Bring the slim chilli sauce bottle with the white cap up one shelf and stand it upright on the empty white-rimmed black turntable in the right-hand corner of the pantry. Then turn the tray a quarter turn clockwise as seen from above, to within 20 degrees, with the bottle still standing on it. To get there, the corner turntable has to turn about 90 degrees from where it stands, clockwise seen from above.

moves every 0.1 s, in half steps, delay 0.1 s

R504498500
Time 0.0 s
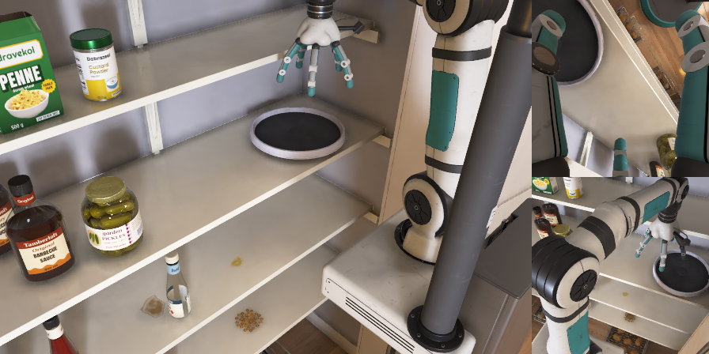C534 R535615529500600501425500434158t500410647i585472647m553573647r447573647l415472647e579546437

R501506494500504500500
R496518486500512502500
R493534473500524502500
R488550461502536502500
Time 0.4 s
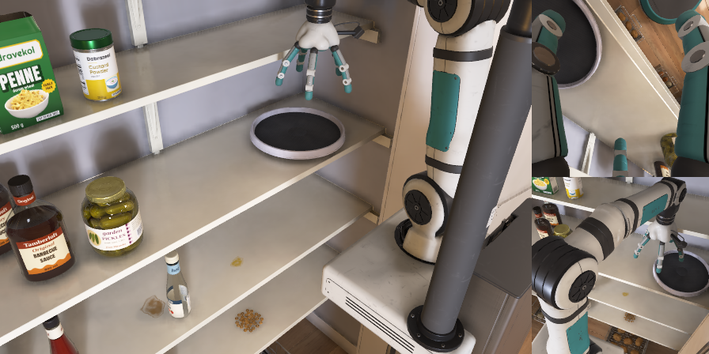C534 R534620526499600501419500442158t500410647i585472647m553573647r447573647l415472647e580546435

R482564452502546502500
R482572446500552502500
R482572448500550502500
R482568452500546502500
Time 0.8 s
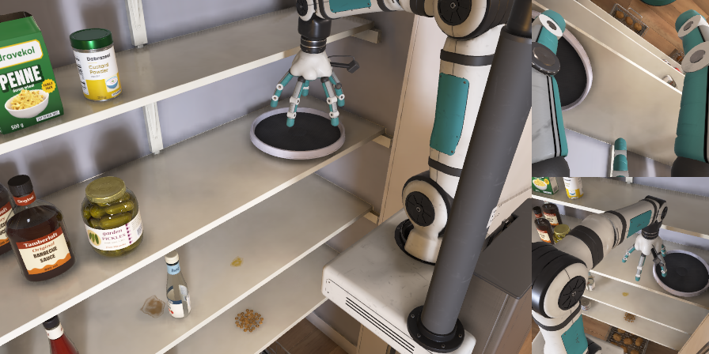C534 R530635515499600502403499476158t500410647i585472647m553573647r447573647l415472647e582546430

R488552461500538502500
R493536475500526502500
R496520486500514502500
R501506494
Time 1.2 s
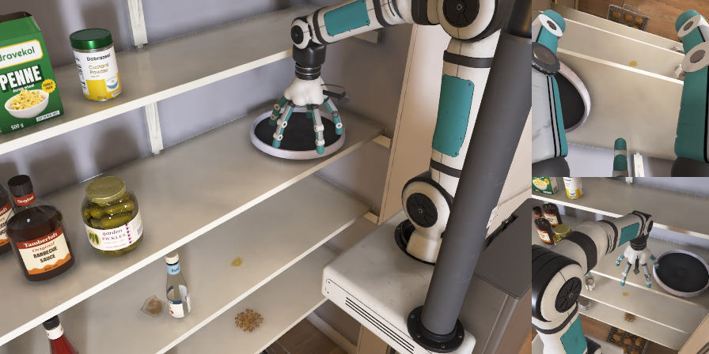C534 R527644509498600503400498497158t500410647i585472647m553573647r447573647l415472647e582545429

hold
hold
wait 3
R504498502
hold
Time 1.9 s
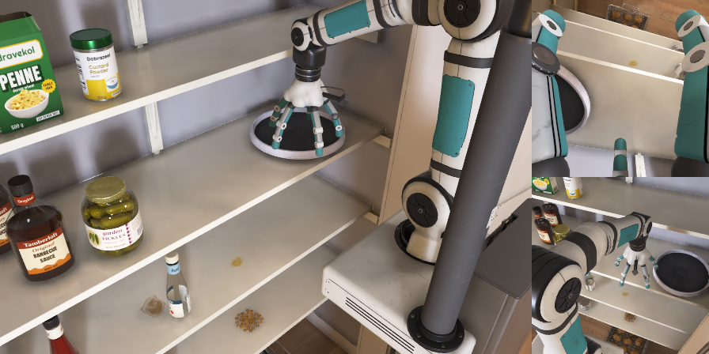C534 R527644509498600503400498497158t500410647i585472647m553573647r447573647l415472647e583545429

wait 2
Ri502499499l498499499
Ri510497495l490497495
Ri519494490l481494490
Ri518494489l482494489
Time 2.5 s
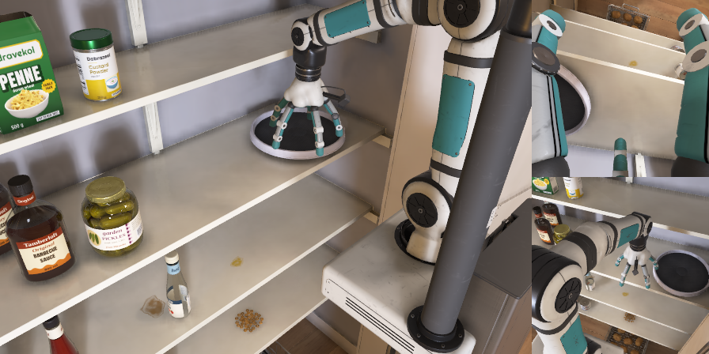C534 R527644509498600503400498497158t500410647i588471645m553573647r447573647l412471645e583545429

Ri517495487l483495487
Ri509497492l491497492
Ri509497492l491497492
hold
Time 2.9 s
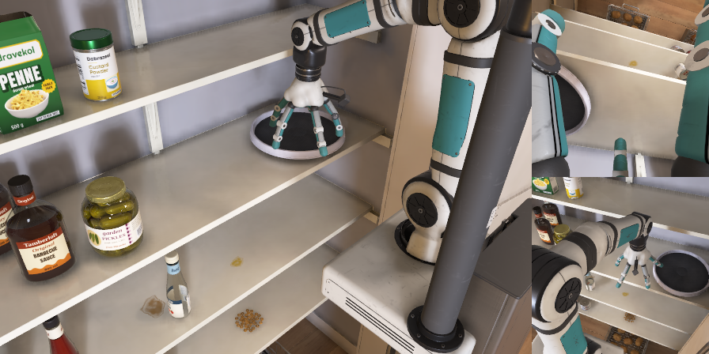C534 R527644509498600503400498497158t500410647i608465634m553573647r447573647l392465634e583545429

Ri504499496l496499496
R499504492500504502500t500504500m498497500r502497500l499500499
R492514483502510502500t500507500m496494500r504494500
R482528468504516504500t500510500m494492500r506492500
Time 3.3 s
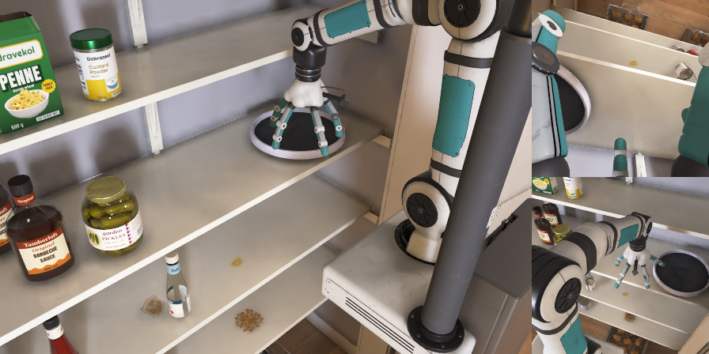C534 R527645508497600503400497499158t500413647i613464629m551571647r449571647l387464629e583545428

R470542453505524507500t500510500m494492500r506492500
R463552440505530509500t500508500m494492500r506492500
R458560432503534512500t500506500m494492500r506492500
R456562431502534514500t500505500m494491500r506491500
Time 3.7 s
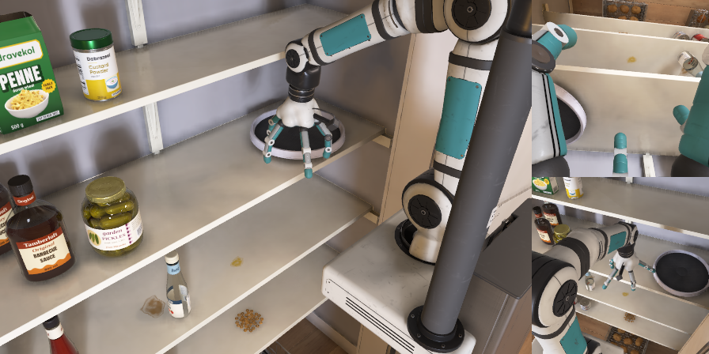C534 R519656497493599508402492519133t500425647i613464629m544560647r456560647l387464629e584545426

R456562433502534516500t500506500m494491500r506491500
R456564433500534516500t500507500m494491500r506491500
R458564430498532518500t500508500m493491500r507491500
R456564431496532519500t500508500m494492500r506492500
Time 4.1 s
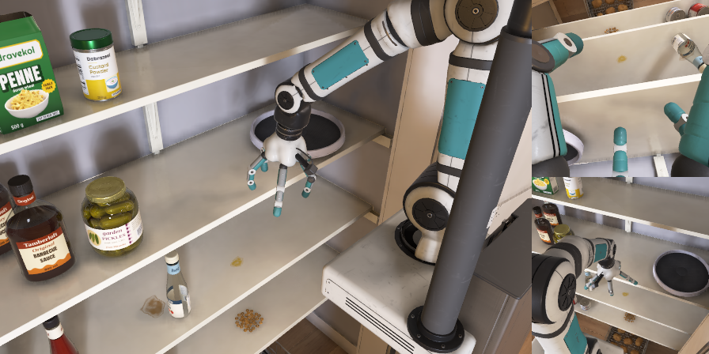C534 R508670482485598512412481544110t500433647i613464629m536549647r464549647l387464629e582545427

R456562433494532519500t500508500m497497500r503497500
R456564433490532519500t500508500m498498500r502498500
R456564433488532519500t500503500m500500499r500500499
R455566437488534521500t500506499i497501502m494491498r506491498l502500502
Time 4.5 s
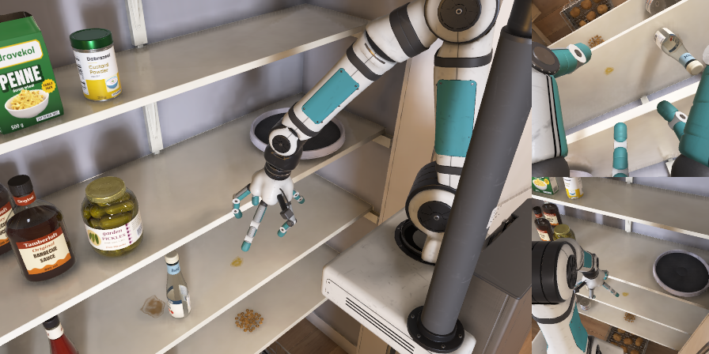C534 R498684466475596512429473565095t500443647i613464629m532544647r468544647l387464629e571547431

R453570441487536524500t500501500i500500501m500499500r501499500l500499500
R457568455487534524500t500504499m499499500r501499500l500499500
R464558470489530523500t500501500m502503501r498503501l499500499
R467550476489526523500
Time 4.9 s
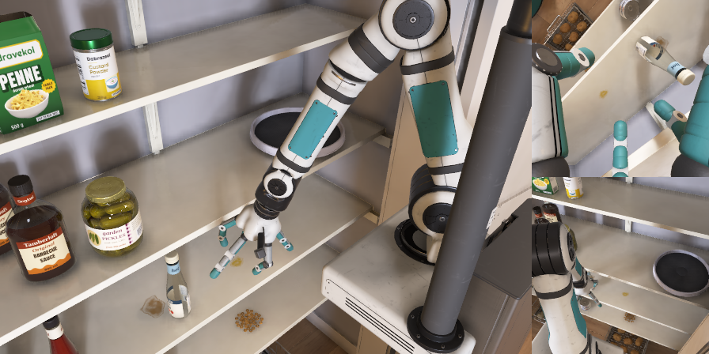C534 R487699455462592512453470583087t500447646i613464629m530541646r470541646l387463629e553552435

R467554480487526528500
R465564494486532534500
R460570507486534538500
R460570521486532540500
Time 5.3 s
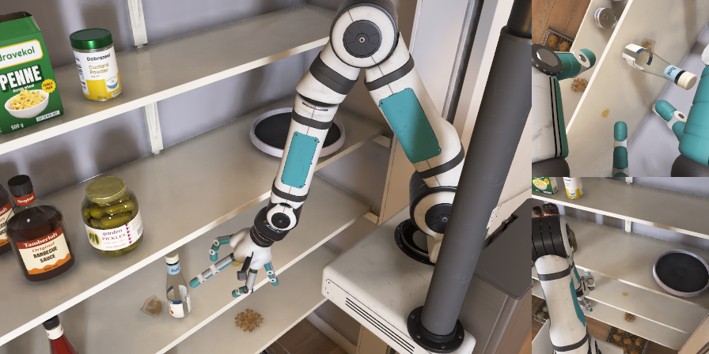C534 R478712452446583514481472594090t500447646i613464629m531543647r469542647l389464631e533564438

R465568532489530542500
R470564540491528543500
R473562543493524541500
R477556543494522539500
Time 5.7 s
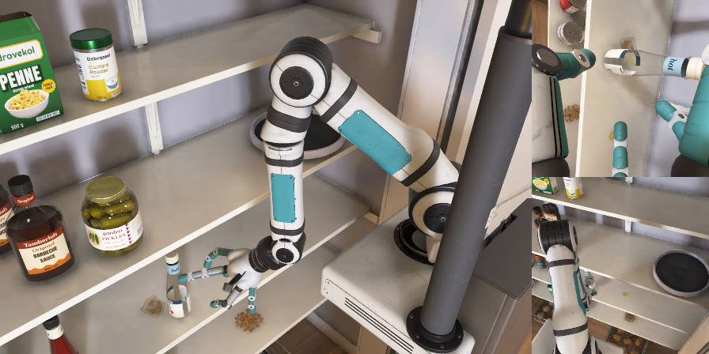C534 R470727459427565521510479597090t500447646i613464629m531543647r469543647l389464631e513588447

R480548537496518535500
R485536528497512527500
R492524519498508516500
R499510508499504508500
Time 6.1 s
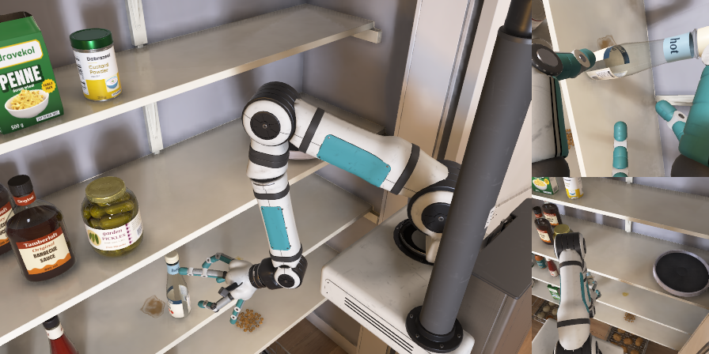C534 R464736466417548528525487596090t500447646i613464629m531543647r469543647l389464631e506606452

hold
hold
R489502505500500502500t500502500m499498500r501498500
R471506509503500506500t500505500m497496500r503496500
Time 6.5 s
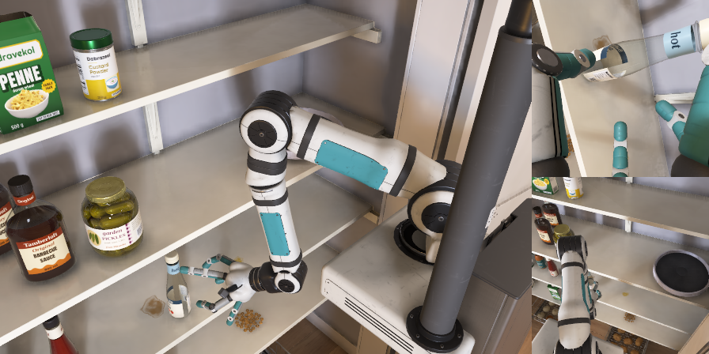C534 R464737467416546529526488596090t500447646i613464629m531543647r469542647l389464631e505607453

R453508513503500510500t500505500r503496500
R442508517503498510500t500505500m497496500r503496500
R442508519503498508500t500505500m497496500r503496500
R446506518503500506500t500505500m497495500r503495500
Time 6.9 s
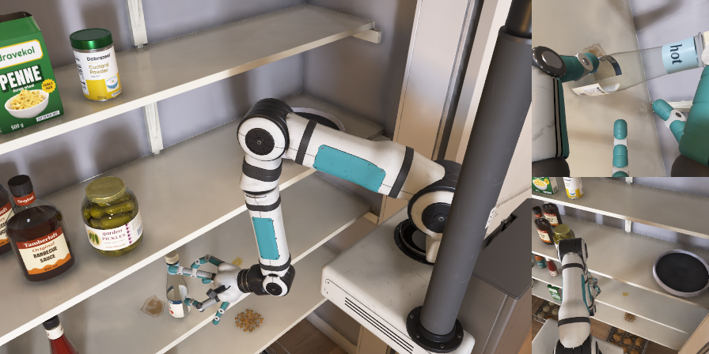C534 R452739470413540529527487596078t500453647i613464629m528538647r472538647l389464631e504613453

R455504515t500505500m497495500r503495500
R467500512500500502500t500505500m497495500r503495500
R485498506t500505500m496496500r504496500
R498498502t500505500m496496500r504496500
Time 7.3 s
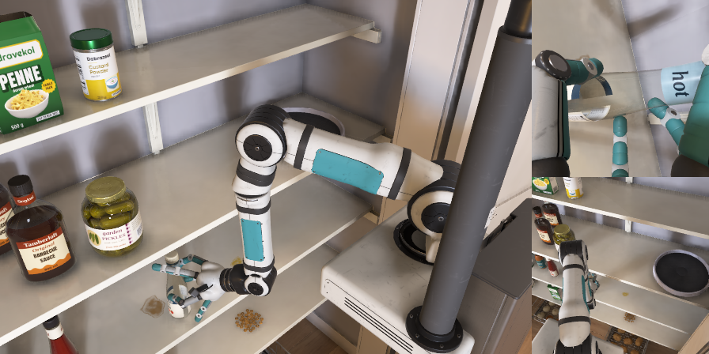C534 R443740473412537530527487595067t500459647i613464629m525533647r476533647l389464631e503615453

Rt500505500m496495500r504495500
Rt500505500m497495500r503495500
Rt500505500m497495500r501498500
Rt500505500m497495499r500500499
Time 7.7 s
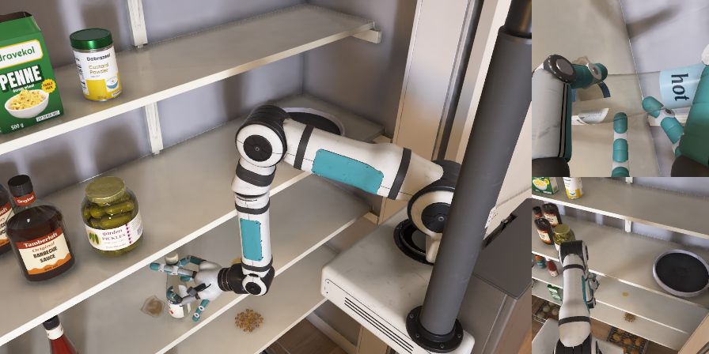C534 R442740474412537530527487595052t500466647i613464629m520527647r480528647l389464631e503615453

Rt500501500m499499499r501498499
Rt500512495i497501502m493490495r508488495l501500500
Rt500524487i494502505m487481489r515479489l503501502
Rt500533480i494502505m483475484r518474484l505502504
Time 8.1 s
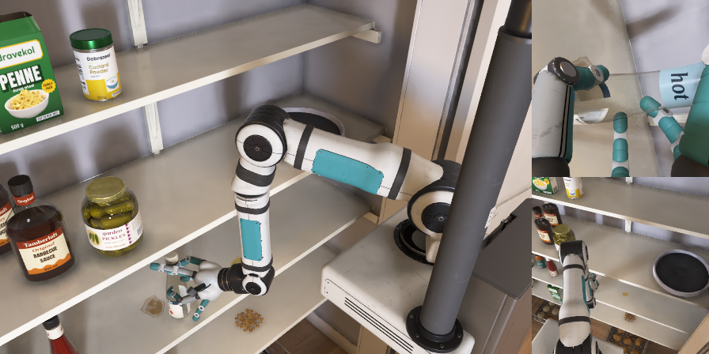C534 R442740474412537530527487595048t500468646i611464631m518525646r481526646l391464632e503615453

Ri494502505r516476485l505502504
Ri494502505r515475485l503501502
Rt500531482i494502504m485476486l501500501
Ri494502504
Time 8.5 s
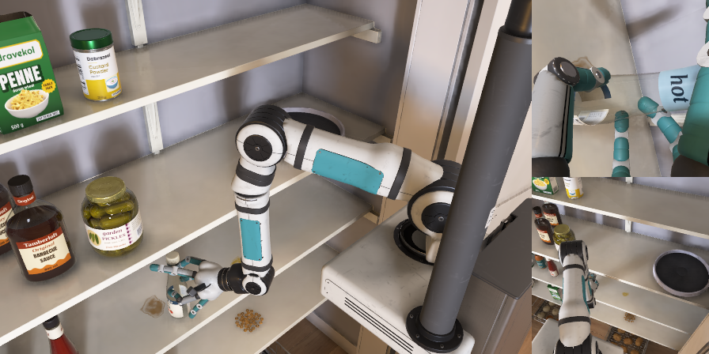C534 R442740474412538530527487595045t500469645i604467637m517524645r483526646l401468640e503615453

Ri493502504l499500499
Ri493502504
Ri494502504m486476486
Ri495501503r514474486
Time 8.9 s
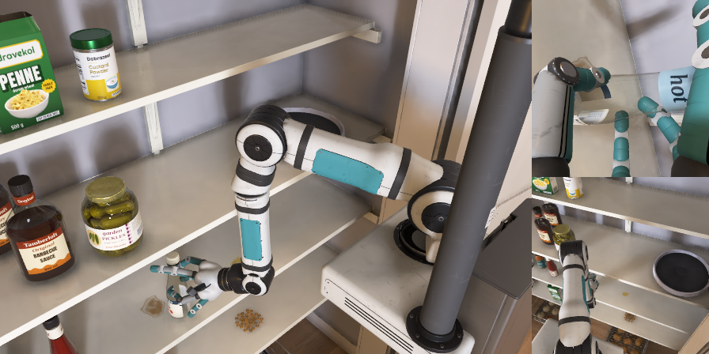C534 R442740474412537530527487595045t500469646i596469641m517524645r483526646l403469642e503615453

R504496500i495501503
R508486497
R513472490
R520464467500494500500
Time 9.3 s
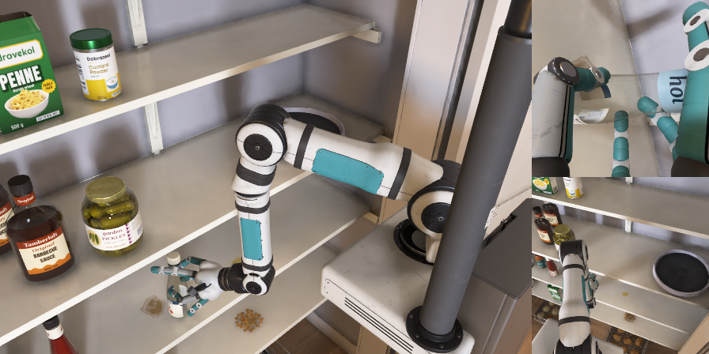C534 R443738473412538530527487595045t500469646i590470645m516524645r483526646l405469643e504612452

R528464442500490498500
R531466422500488496500
R532472412500484496500t500531481i499501500m488476486r514474485
R533476416498484496500
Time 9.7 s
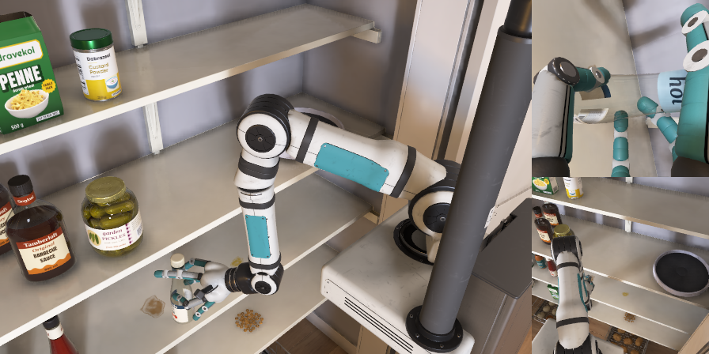C534 R449731459411540523519487597045t500469646i590471645m516524645r482526646l405469643e504604444

R528478428498486498500
R520482447500488498500
R516490464500492498500
R510492483500496500500
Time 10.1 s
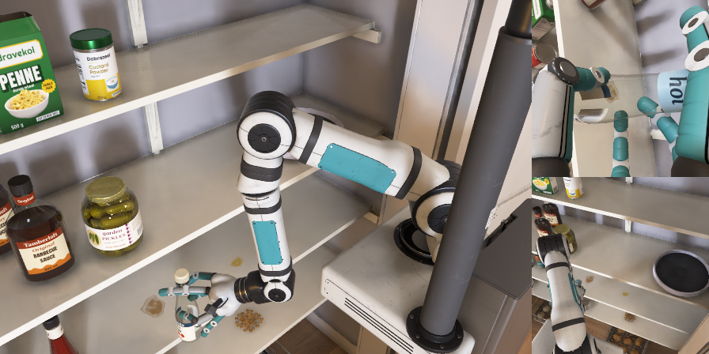C534 R454728444410542514509487599045t500469646i589471645m516524645r482526646l405469643e504600436

R506496495
Rm489475486r513473484
hold
R502494500
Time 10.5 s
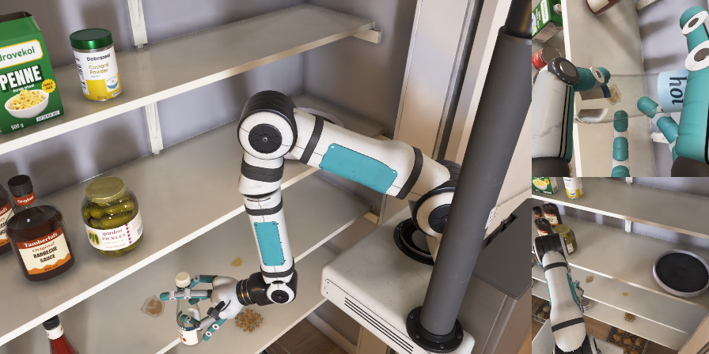C534 R454728443410542513508487599045t500469646i589471645m516524645r482525646l405469643e504600436

R502482498
R502464496500498500500
R501440494
R501420494500498498500
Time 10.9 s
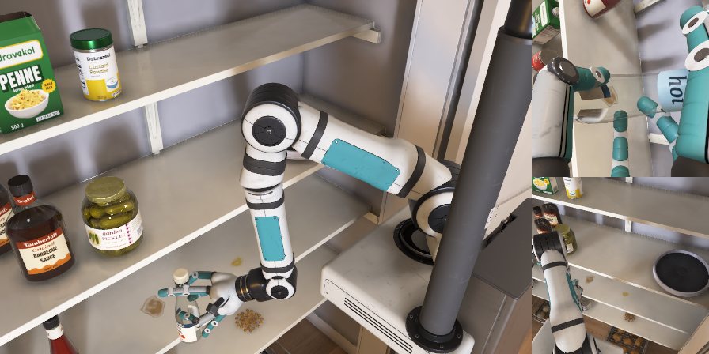C534 R454720442410543512507487599045t500469646i589471645m516524645r482525646l405469643e508592435

R499404490
R499396490500498500500
R499392490500498500500
R499392490500498498500m490475487r512473485
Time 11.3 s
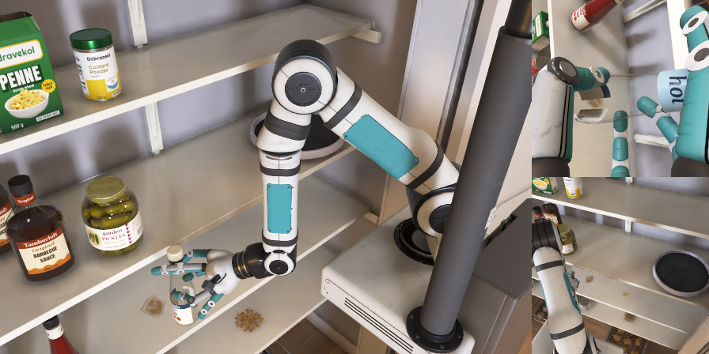C534 R453698440411544510505487599045t500469646i589471645m516524645r482525646l405469643e524570432

R499392490
R499392490500496500500
R497392490
R497394494
